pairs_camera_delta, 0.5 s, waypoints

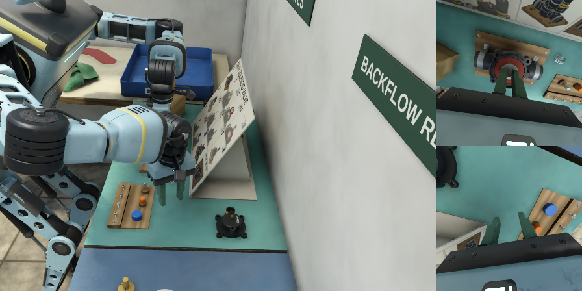R -124 136 990, -8 84 54, -84 24 -48, 40. L -174 -34 1178, -8 83 55, 3 55 -83, 12. Base. Camera 703, 8 -84 -54

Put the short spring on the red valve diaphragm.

R: position x=+0 y=+0 z=+0 | L: position x=+1 y=-2 z=-1 rotation rx=+0.0 ry=-0.4 rz=-0.3 grip=+12 | base forward=+0 left=+0 turn_left=+0.0
